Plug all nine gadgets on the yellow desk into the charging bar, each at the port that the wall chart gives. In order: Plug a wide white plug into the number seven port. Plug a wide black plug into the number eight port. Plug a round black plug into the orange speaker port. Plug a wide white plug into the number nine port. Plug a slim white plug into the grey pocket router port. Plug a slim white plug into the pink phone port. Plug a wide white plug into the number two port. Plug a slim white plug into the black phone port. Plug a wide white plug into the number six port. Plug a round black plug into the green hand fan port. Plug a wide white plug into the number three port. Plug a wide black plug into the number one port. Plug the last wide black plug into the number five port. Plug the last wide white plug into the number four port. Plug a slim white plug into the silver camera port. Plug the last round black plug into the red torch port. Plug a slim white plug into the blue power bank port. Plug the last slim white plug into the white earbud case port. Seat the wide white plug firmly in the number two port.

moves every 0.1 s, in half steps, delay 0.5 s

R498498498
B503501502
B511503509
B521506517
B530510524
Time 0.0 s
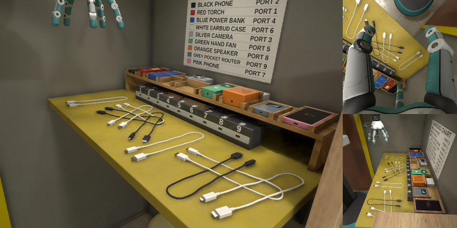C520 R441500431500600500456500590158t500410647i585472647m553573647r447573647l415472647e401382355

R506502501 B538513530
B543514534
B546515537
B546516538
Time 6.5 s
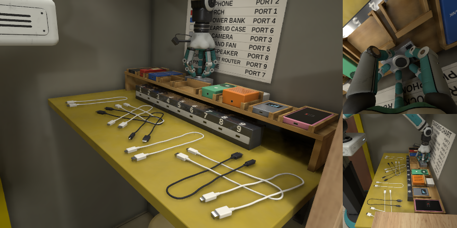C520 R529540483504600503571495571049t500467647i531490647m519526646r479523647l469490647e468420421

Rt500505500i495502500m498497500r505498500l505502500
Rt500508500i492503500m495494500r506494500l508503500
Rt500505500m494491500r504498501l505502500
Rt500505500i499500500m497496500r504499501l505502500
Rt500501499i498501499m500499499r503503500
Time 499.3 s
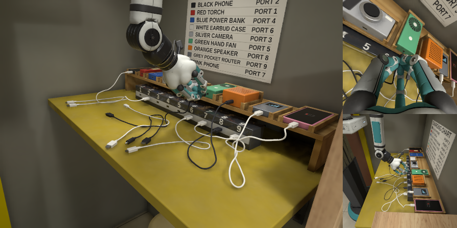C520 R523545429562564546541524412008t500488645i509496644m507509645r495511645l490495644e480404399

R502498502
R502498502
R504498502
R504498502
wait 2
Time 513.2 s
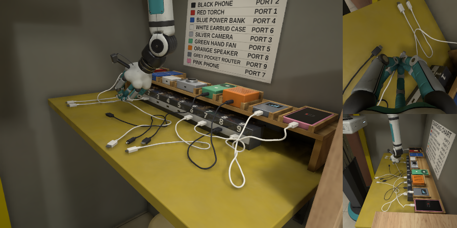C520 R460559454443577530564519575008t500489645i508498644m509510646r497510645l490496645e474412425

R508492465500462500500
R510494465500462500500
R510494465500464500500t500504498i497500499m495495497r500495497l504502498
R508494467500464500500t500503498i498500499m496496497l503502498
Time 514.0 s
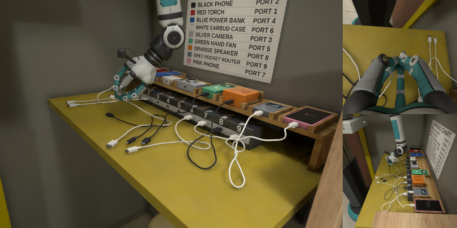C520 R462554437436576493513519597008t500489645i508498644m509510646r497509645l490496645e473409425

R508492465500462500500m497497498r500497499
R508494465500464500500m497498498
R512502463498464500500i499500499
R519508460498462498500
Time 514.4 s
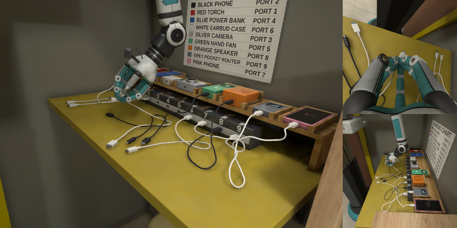C520 R464553429441577475485519597008t500488646i509497644m509510646r495509645l489496645e472408427

R525516459500462498500
R529522455500462500500t500503498i498501499m497497498r501497498
R531524453500464500500t500504498i497501498m497496497r501496497l504502497
R531524455500464498500i496501498m496495497r502495497l505502497
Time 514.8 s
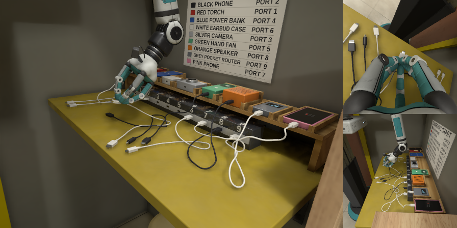C520 R467552420450576460458519589009t500487646i509497645m508511646r495509645l489496645e471407429

R527526461500470498500t500505498r502494497l506502497
R520528470500480500500t500505497i495502497m495494496r503494496l506503496
R506532485498496500500
R494536499498512498500t500504498i496501498m496496497r502495497l505502497
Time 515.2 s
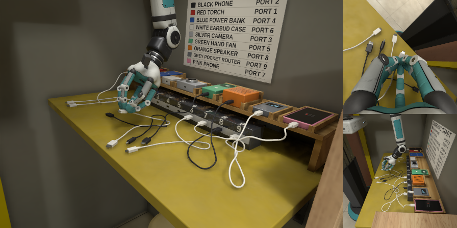C520 R474557411463577447435519574008t500488646i509497645m508510646r495509645l489496645e472411429

R491534505500516498500t500503499i498501499m497497498r500496498l503502498
R493528505500512500500
R496518502
R498512500502502498500
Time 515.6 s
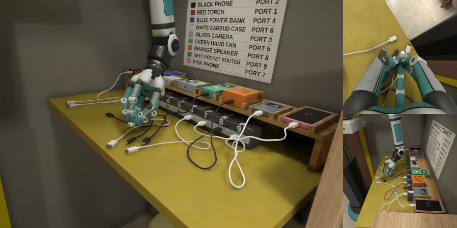C520 R478563404471576442425519563007t500488646i508497644m508510645r496509645l490496645e474417428

Rt500502499i499500500m498498499r500498499l502501499
R498500498
R498498498500500500500r500497499
hold
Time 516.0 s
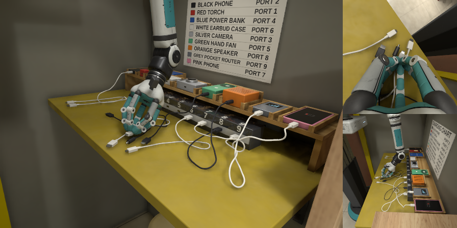C520 R477570406466576445431520570008t500488646i509497644m508510646r495509645l489496645e475423428

Rt500503498i498501498m497496497r501496498l504502498
Rt500504498i497501498m496496497r502495498l505502498
Rt500505497i496501497m496495496r502495497l506502497
Ri495501498m495494497r503494497
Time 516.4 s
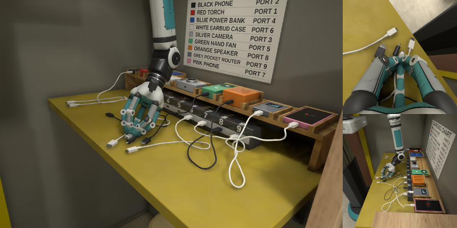C520 R476570406466577445431520570009t500488646i509497645m508511646r495510645l489496645e475424427

Rt500506497i494502497m495494496r503493496l507503496
hold
hold
Rm495494496
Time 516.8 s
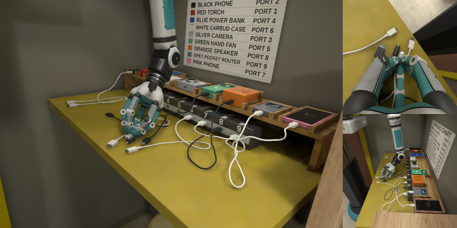C520 R476570406466577445431520570008t500488646i509497644m508510646r495509645l489496646e475424427

hold
hold
Rt500503498i498500498m497496497r501497498l504502497
Rt500499500i503499501m499500500r497501500l499501500
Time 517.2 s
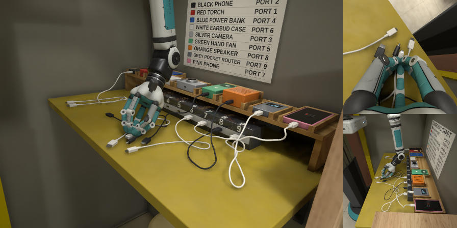C520 R476570406466577445431520570007t500489646i508498644m508510646r496509645l490496645e475424427

Rt500496501i506498502m501502501r496503502l496500501
Rm501502501r496503501l496499501
Rr497502501
Rt500498500i503499501m501502500r497503501l496499501
R500498500i503499500m501502500r497503501l495499501
Rr497503501
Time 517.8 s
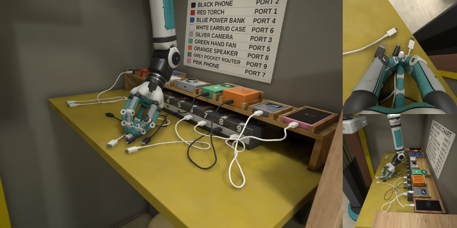C520 R476570406466577445431520570009t500487646i510497645m508510646r494510645l488496646e475424427

R502494502t500498500i502499500m501502500r496504501l494499502
R502488502m501502500l494499502
R502480502t500497500i503499500m502503500r498503500l493498501
R500472500t500498500m501502500r500500499l499499500
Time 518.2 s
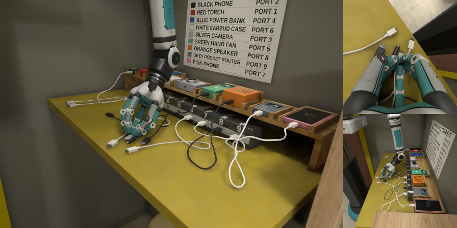C520 R476570406466577445431520570015t500484647i515495647m509512647r491512646l486495646e475423427

R498460498t500496500i505499500m503504500r499502499l498499499
R498454498m502503500r499502500l500500499
R495458493t500497500
R489462491m501501500l499500500
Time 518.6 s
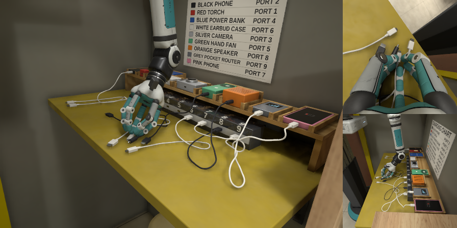C520 R477569406467577445431520570022t500482647i517494646m510514646r488516647l480494647e475421428

R484448484m501501500
R478430479500498502500t500499500i501499500r499501500
R474420477
R472418477498498500500t500499500m501501500r499501500l499499500
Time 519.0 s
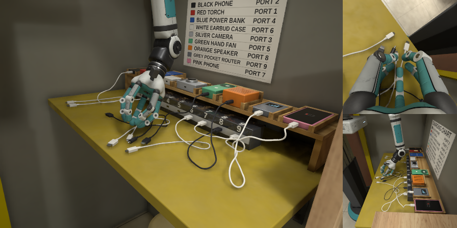C520 R477560406467577446431520570028t500478647i521493646m513518646r487518646l479493647e473413427

R474420477498496500500
R476428479
R482446484
R489466489
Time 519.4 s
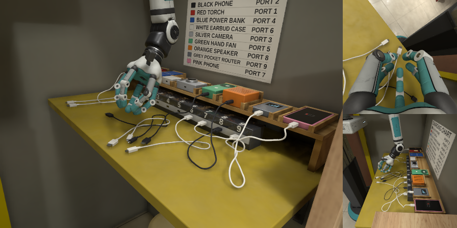C520 R473547403467577445431519569031t500477647i522493646m514519646r486519647l478493647e470398424

R495482493
hold
hold
hold
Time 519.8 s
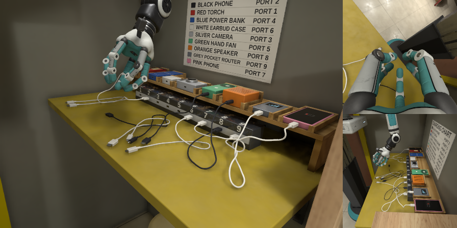C520 R468531399468577444429520568032t500476647i523492646m514520646r486519647l477492647e463384420

R498500500
R498502502500502498500
R495504506502506496500
R493504509503512494500
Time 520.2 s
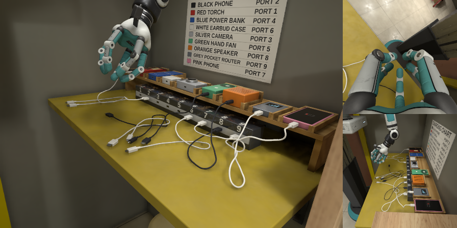C520 R467528398468576444429520568032t500476647i523492646m514520646r486519647l477492647e462382419

R492506513503518492500
R490510519503524490500
R489512523503528488500
R491514527504532486500
R490516533504538484500
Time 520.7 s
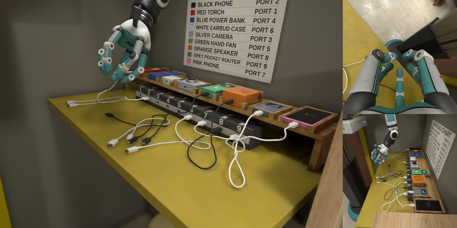C520 R466529399467578446432521570032t500476647i523492646m514520646r486519647l477492647e462382419

R490516537504544482500
R493516542504550482500
R497516544504554480500
R501518546504558480500
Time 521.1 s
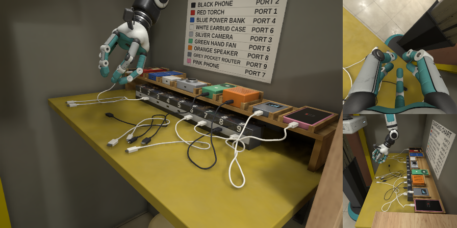C520 R464531404464581454449524582032t500476647i523492646m514520646r486519647l477492647e462382420

R505516549502564480500
R509516549502570478500
R514516550500574478500
R521514549500578480500
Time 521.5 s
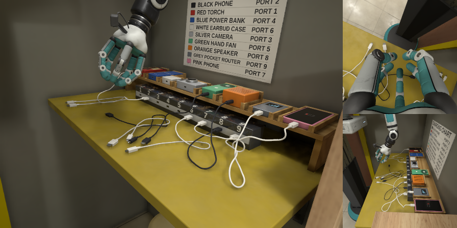C520 R463535414462587469484527595033t500476647i523492646m514520646r486519647l477492647e462383420

R529512546500580480500
R534510540500584482500
R538510535500588482500
R545508527500592482500
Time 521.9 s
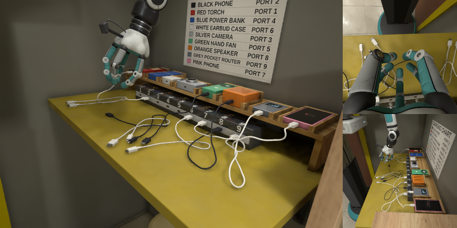C520 R464540426466593488536525590033t500476647i523492646m514520646r486519647l477492647e462383420

R548506520498594484500
R549504512498596484500
R550502502500598484500
R549500491500600484500
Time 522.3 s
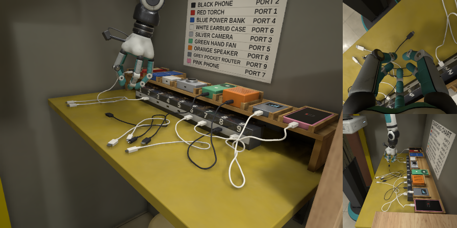C520 R472543437478597504585517550033t500476647i523492646m514520646r486519647l477492647e462383421

R548498481498600486500
R543496475498600486500
R538496466498600486500
R531496459498598484500
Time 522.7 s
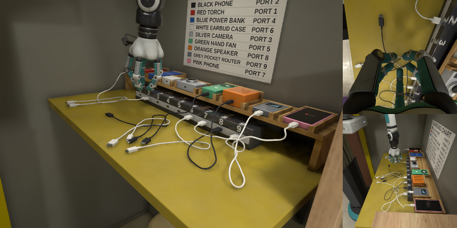C520 R483544441497599512598505479033t500476647i523492646m514520646r486519647l477492647e462384421

R524494452498596484500
R514492447496596483500
R504492444496594483500
R494492443494592483500
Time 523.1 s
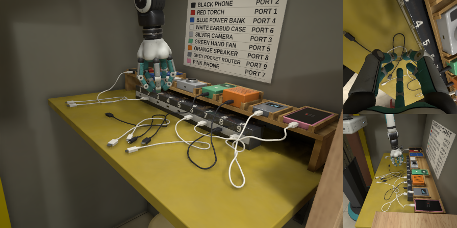C520 R494545436515599505555496416033t500476647i523492646m514520646r486519647l477492647e462384421

R486490442494590483500
R480490445492586485500
R474488449490582485500
R467488452490578485500
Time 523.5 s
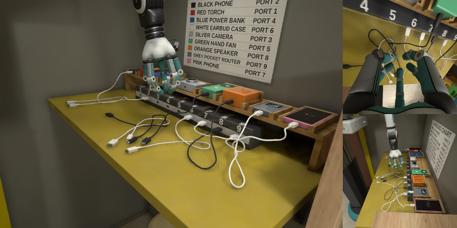C520 R499543425524596487482491402033t500476647i523492646m514520646r486519647l477492647e462384421

R463488456490572485500
R458488461488568485500
R455488467487566486500
R457486471487560488500
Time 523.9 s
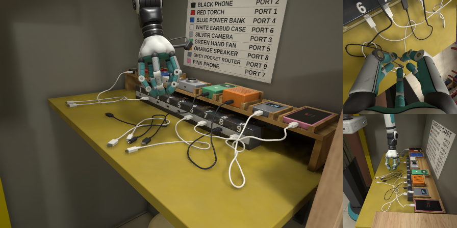C520 R495541412520592466423493436033t500476647i523492646m514520646r486519647l477492647e462384422

R459486475487554490500
R458488479487550490500
R460488483487546490500
R465488488489540493500
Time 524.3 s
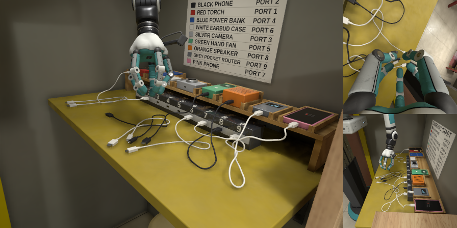C520 R486539403507587451401501487033t500476647i523492646m514520646r486519647l477492647e462385422

R469490490491534495500
R473492491491530495500
R477492493492524497500
R480494496494518497500
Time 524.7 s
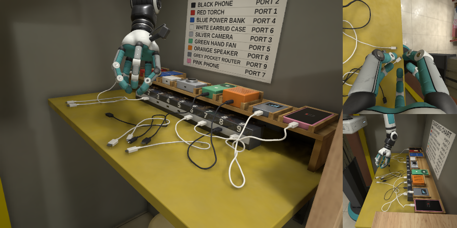C520 R477536398493582443404510527033t500476647i523492646m514520646r486519647l477492647e462385422

R486494496496512498500
R492496497498508500500
R496498498
hold
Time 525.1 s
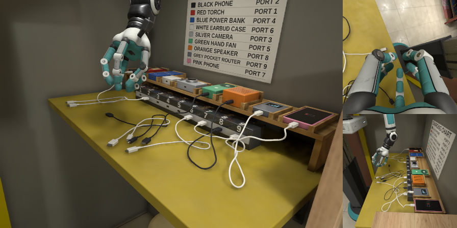C520 R470534396482578440415517549033t500476647i523492646m514520646r486519647l477492647e463385422

hold
R500508498
R500520498500498500500
R500536498
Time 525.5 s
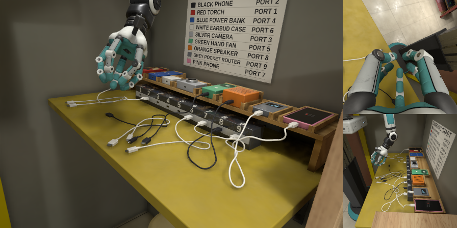C520 R467533396477577440419520556033t500476647i523492646m514520646r486519647l477492647e463385422

R500548498500498500500
R500554498500498500500
R500558498500498498500
R502558498500498498500
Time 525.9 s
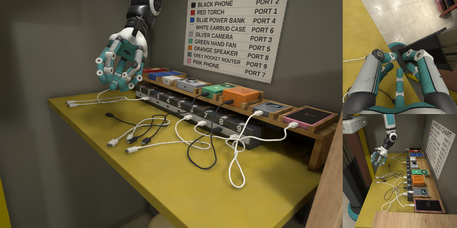C520 R467535396477577440419520555033t500476647i523492646m514520646r486519647l477492647e464387423

R500558498500496500500
R500556498
R500552498
R500538498
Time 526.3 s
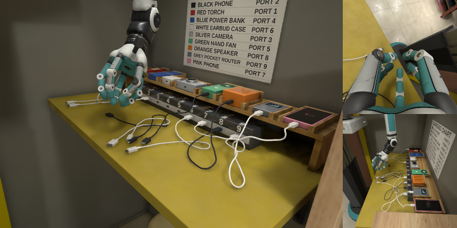C520 R468547396478576439418520554033t500476647i523492646m514520646r486519647l477492647e468398426

R500524498500498498500
R500510500
R498502500
hold
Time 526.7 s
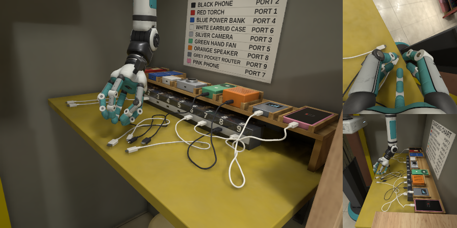C520 R468560396479576439417520553033t500476647i523492646m514520646r486519647l477492647e472411429

hold
R496506496502500500500
R495514491
R493522491502502500500
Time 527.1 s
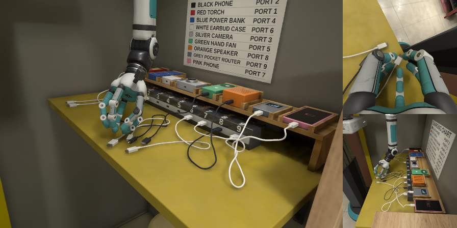C520 R468563396480576438417521552033t500476647i523492646m514520646r486519647l477492647e472414429

R493524491
R495520493
R500514500t500502500i499501500m499499500r501498500l501501500
R501516506t500505500i496502500m497496500r503496500l501502501
R503522508t500509500i492503500m495493500r505493500l502504502
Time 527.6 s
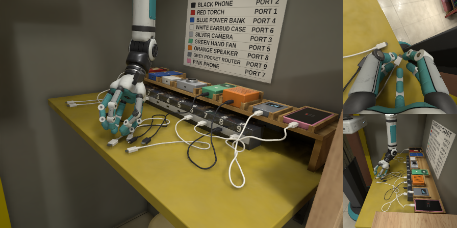C520 R467565395480577439417520552033t500476647i523492646m514520646r486519647l477492647e473417429

R501520506t500505500i490503500m494491500r503496500l497504503
Rt500506500i495501500m497496500r501496501l494506505
R496514498t500507499i495501500m497496500r500496501l495507504
Rt500507497i496501498m497497498r501496499l496507502
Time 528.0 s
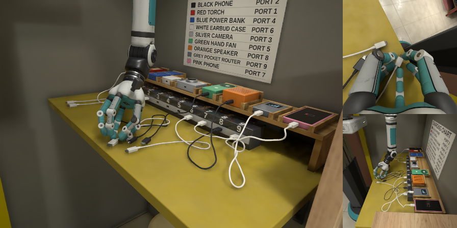C520 R467569395480577440418520553031t500477647i522493646m514519646r486519647l485491644e473419429

R494514497t500509496i495502497m497496497r501496498l497507501
Rt500509496i495502498m497496498r501496498
Rl495507501
Rm498497499
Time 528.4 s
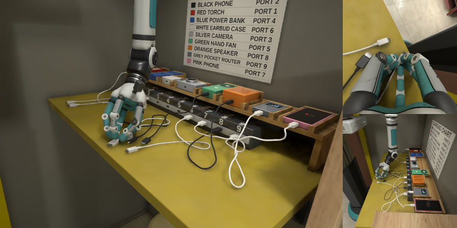C520 R468571397480577440418521553017t500481649i514495647m509512647r493513646l494490643e473421430

hold
Rt500508496i496502497m497496497r503498498l495505502
Rt500509495i494502496m496495496r503497497l496504501
Rr503497498l496504502
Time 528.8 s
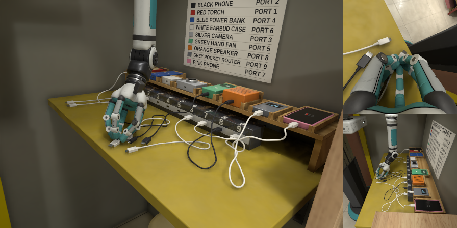C520 R468571397481578440418521554011t500482648i510496645m507509646r493508645l497493643e473421430

hold
hold
hold
hold
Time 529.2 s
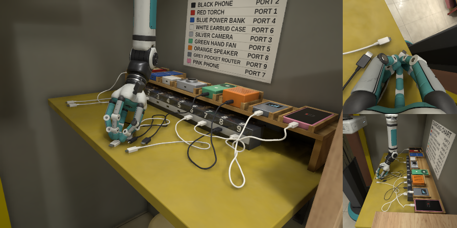C520 R468571397480577440418521553009t500484648i511496646m507509646r494507644l499495641e473421430

R494504495
R494500495
R496494498
R498488498t500507497
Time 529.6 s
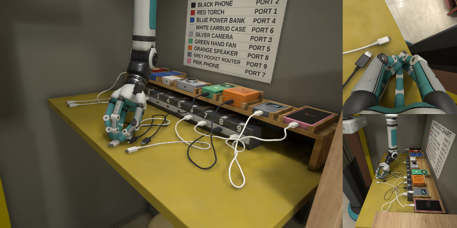C520 R468571397480577440418520553008t500485647i511496646m507508645r494507644l500496640e473422430

R498482498t500507497
R498480498i493503496r505495496
R498480496t500503500i500501501m500500502r501500501l492499506
R498482496t500503498i498501499m500499499r502499499l493499504
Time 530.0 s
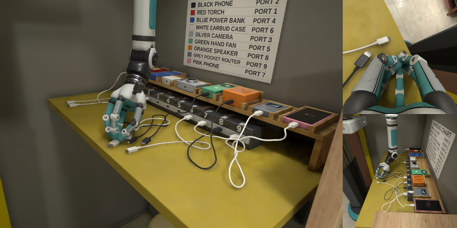C520 R468571397480577440418520553008t500486647i511496646m506509645r493508645l499497640e473421430

R500488498t500502499i500500501m501501501r501501501l491499506
Rt500504498i499501499m499498499r502498498l494499503
Rt500506498i496502498m497496498r504495497l497500502
Rt500503499i499500500m500499500r502498499l495499503
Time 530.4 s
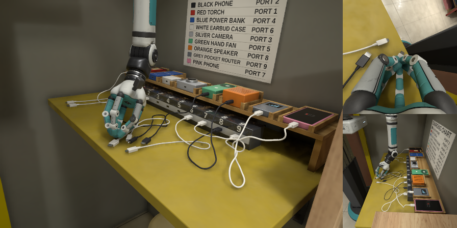C520 R467568397479577440418520553008t500487647i510497645m506509645r493509646l498498641e473417430

Ri498501499m500499499r502497498l497499502
R500498498502496500500t500500499i501500500m502501500r501500499l494498503
R500498496504492500500t500493499i509497500m506507500r496506499l487496503
R499498494508486503500t500486499i516495501m510512501r492511500l480494503
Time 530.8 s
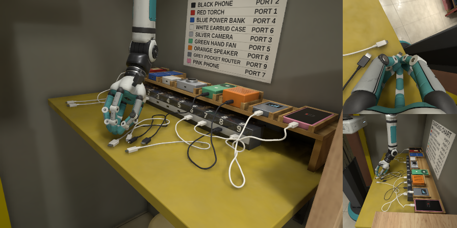C520 R467566397479577439418520553009t500487647i510497646m506509646r492510647l495498643e473416430

R501498490511478505500t500486500i516495501m509512501r491512500l481494502
R503496490513474508500t500490500
R501496490513474508500l494498500
R501496488513474508500i502499500
R503496488511472509500m501501500
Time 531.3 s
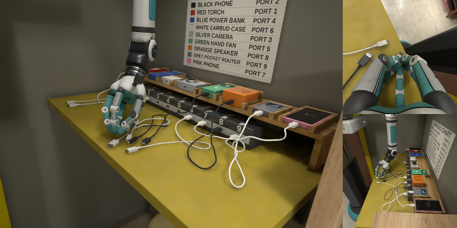C520 R468565396482578440415518550017t500483647i514495646m509513646r491513646l488496646e472415429

R501496490511472511500
R501498490511472511500
R503498490509472511500
R503496488509472513500
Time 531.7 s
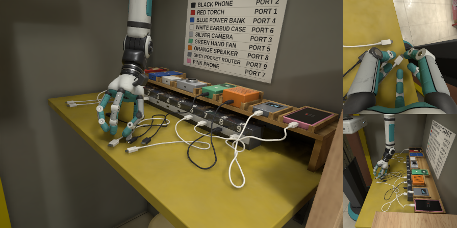C520 R468565395488583445406509534042t500471647i527491647m517523647r483523647l473491647e473411427

R501496490509472513500
R501498490507472513500
R501498492505476511500
R501498494503484508500
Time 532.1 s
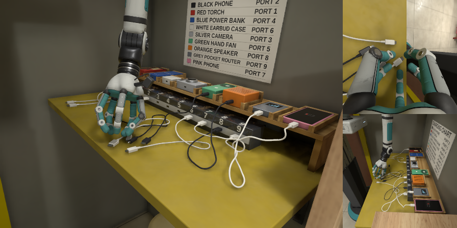C520 R469565393492586450401499513043t500471647i528491647m517523647r483524647l472491646e474409424

R500500496502492504500
R500506498
R500512498
R500514498
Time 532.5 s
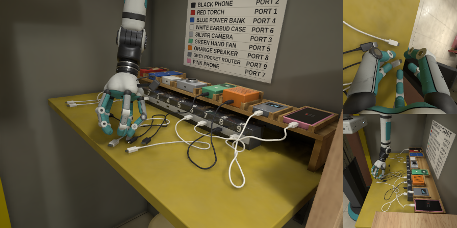C520 R470564391494588453401488491043t500471647i528491647m517523647r483524647l472491646e475407420

R498514498
R500510498500500500500
R496506502
R488502503
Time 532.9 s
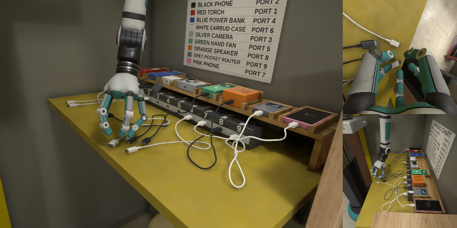C520 R470565391494588454402486486043t500471647i528491647m517523647r483524647l472491646e476408420

R481500506
R479498508
R479498508
R483498506
